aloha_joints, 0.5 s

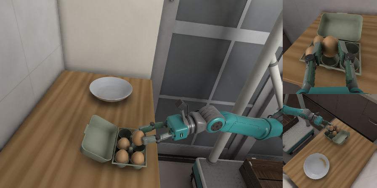R joints -14 -12 118 2 -27 -2, 850 140 82, 95 25 -19, 26 -97 0, 34. Camera 915 577 528, -6 -83 -55, -99 -1 12
[-0.243, -0.209, 2.067, 0.039, -0.479, -0.040, 0.35]

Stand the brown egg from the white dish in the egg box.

[-0.246, -0.229, 2.006, 0.046, -0.397, -0.061, 0.33]
